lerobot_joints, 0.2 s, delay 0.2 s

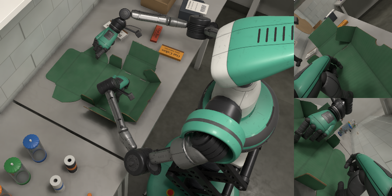R joints 63 26 -52 56 100 -62 -83, 636 -93 88, 28 22 -93, 4 97 24, 25, tips 16 19 106, 16 74 108, 6 44 74, -10 40 66, -22 39 60. L joints 42 21 -45 87 67 -75 -50, 470 4 17, 2 0 -100, -1 100 0, 48, tips 14 -3 125, 14 -89 125, 6 -43 73, -10 -41 64, -22 -40 59. Torso joints 283. Base. Camera 70 706 1321, 19 -48 -85, -89 -46 6
{"right_j1.pos": 63.3, "right_j2.pos": 26.0, "right_j3.pos": -51.6, "right_j4.pos": 55.9, "right_j5.pos": 100.1, "right_j6.pos": -61.8, "right_j7.pos": -82.7, "right_grip.pos": 26, "right_thumb_x.pos": 16.4, "right_thumb_y.pos": 19.0, "right_thumb_z.pos": 106.0, "right_index_x.pos": 16.4, "right_index_y.pos": 74.3, "right_index_z.pos": 107.5, "right_middle_x.pos": 6.1, "right_middle_y.pos": 43.6, "right_middle_z.pos": 74.4, "right_ring_x.pos": -9.6, "right_ring_y.pos": 40.5, "right_ring_z.pos": 66.1, "right_little_x.pos": -21.6, "right_little_y.pos": 39.0, "right_little_z.pos": 60.2, "left_j1.pos": 42.4, "left_j2.pos": 21.0, "left_j3.pos": -45.4, "left_j4.pos": 86.7, "left_j5.pos": 67.3, "left_j6.pos": -75.2, "left_j7.pos": -50.1, "left_grip.pos": 50, "left_thumb_x.pos": 14.4, "left_thumb_y.pos": -2.7, "left_thumb_z.pos": 124.6, "left_index_x.pos": 14.2, "left_index_y.pos": -88.5, "left_index_z.pos": 124.9, "left_middle_x.pos": 6.1, "left_middle_y.pos": -43.4, "left_middle_z.pos": 72.8, "left_ring_x.pos": -9.6, "left_ring_y.pos": -40.5, "left_ring_z.pos": 64.5, "left_little_x.pos": -21.7, "left_little_y.pos": -39.7, "left_little_z.pos": 58.5, "t1.pos": 282.8, "forward.pos": 0.0, "left.pos": 0.0, "turn_left.pos": 0.0}

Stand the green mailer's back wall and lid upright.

{"right_j1.pos": 63.0, "right_j2.pos": 25.0, "right_j3.pos": -51.4, "right_j4.pos": 53.9, "right_j5.pos": 100.1, "right_j6.pos": -61.1, "right_j7.pos": -84.6, "right_grip.pos": 26, "right_thumb_x.pos": 16.4, "right_thumb_y.pos": 19.0, "right_thumb_z.pos": 106.0, "right_index_x.pos": 16.2, "right_index_y.pos": 74.3, "right_index_z.pos": 107.5, "right_middle_x.pos": 6.1, "right_middle_y.pos": 43.4, "right_middle_z.pos": 74.9, "right_ring_x.pos": -9.7, "right_ring_y.pos": 40.7, "right_ring_z.pos": 66.2, "right_little_x.pos": -21.3, "right_little_y.pos": 38.3, "right_little_z.pos": 59.7, "left_j1.pos": 42.5, "left_j2.pos": 20.5, "left_j3.pos": -46.6, "left_j4.pos": 85.0, "left_j5.pos": 65.9, "left_j6.pos": -75.3, "left_j7.pos": -50.1, "left_grip.pos": 52, "left_thumb_x.pos": 14.6, "left_thumb_y.pos": -2.7, "left_thumb_z.pos": 124.7, "left_index_x.pos": 14.9, "left_index_y.pos": -90.8, "left_index_z.pos": 125.7, "left_middle_x.pos": 6.2, "left_middle_y.pos": -43.4, "left_middle_z.pos": 72.9, "left_ring_x.pos": -9.6, "left_ring_y.pos": -40.6, "left_ring_z.pos": 64.1, "left_little_x.pos": -21.5, "left_little_y.pos": -39.7, "left_little_z.pos": 58.6, "t1.pos": 282.2, "forward.pos": 0.0, "left.pos": 0.1, "turn_left.pos": 0.0}
